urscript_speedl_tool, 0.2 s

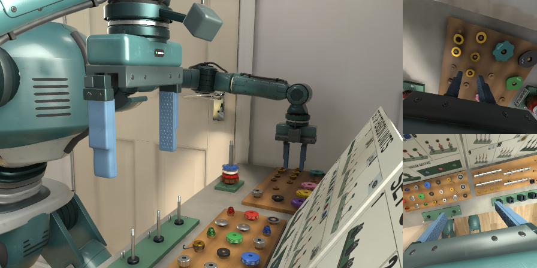R -65 91 370, 0 100 0, -41 0 -91, 110. L 276 273 971, -1 100 0, 91 1 -40, 34. Base. Camera 326, 0 19 98, 100 -2 0

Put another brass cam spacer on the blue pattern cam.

speedl(in_tool([0.000, 0.000, 0.000, 0.00, 0.00, 0.00]), a=5) # right
rq_move(0) # right
speedl(in_tool([0.000, 0.000, 0.061, 0.00, 0.00, 0.00]), a=5) # left
rq_move(177) # left
set_base([0.000, 0.000, 0.00])
